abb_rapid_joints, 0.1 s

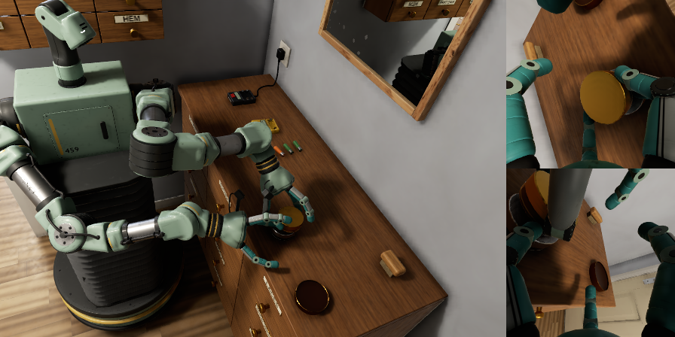R joints 62 -20 -68 67 -158 30 -106, 524 409 73, 39 91 -15, 83 -28 48, 127, tips 0 -72 146, 62 36 147, -62 36 147. L joints 109 -17 102 127 -29 -87 -10, 487 477 77, 64 30 -71, 4 -93 -35, 87, tips 0 42 147, 52 -30 146, -44 -28 147. Torso joints 240. Camera 955 66 836, -62 35 -70, 39 92 11
T_ROB_R: MoveAbsJ [61.5,-20.0,-67.9,66.8,-157.6,29.7,-105.9], vmax, fine, tool0;
T_ROB_R: g_MoveTo 127.2;
T_ROB_R: Set_thumb [0.0,-72.2,146.4];
T_ROB_R: Set_index [61.6,35.9,147.0];
T_ROB_R: Set_middle [-61.8,35.6,146.8];
T_ROB_L: MoveAbsJ [109.2,-16.8,102.0,127.1,-28.7,-87.1,-10.5], vmax, fine, tool0;
T_ROB_L: g_MoveTo 86.9;
T_ROB_L: Set_thumb [0.0,42.3,146.8];
T_ROB_L: Set_index [52.2,-30.0,146.3];
T_ROB_L: Set_middle [-43.5,-28.3,147.2];
Set_torso [239.7];

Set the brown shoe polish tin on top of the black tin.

T_ROB_R: MoveAbsJ [61.5,-20.0,-68.1,66.7,-157.6,29.7,-106.0], vmax, fine, tool0;
T_ROB_R: g_MoveTo 129.2;
T_ROB_R: Set_thumb [0.0,-74.7,146.0];
T_ROB_R: Set_index [61.9,36.2,146.9];
T_ROB_R: Set_middle [-61.9,36.1,146.4];
T_ROB_L: MoveAbsJ [108.6,-16.7,102.5,127.3,-27.7,-87.2,-10.9], vmax, fine, tool0;
T_ROB_L: g_MoveTo 71.8;
T_ROB_L: Set_thumb [0.0,35.5,145.8];
T_ROB_L: Set_index [52.5,-30.1,146.3];
T_ROB_L: Set_middle [-37.1,-21.2,146.6];
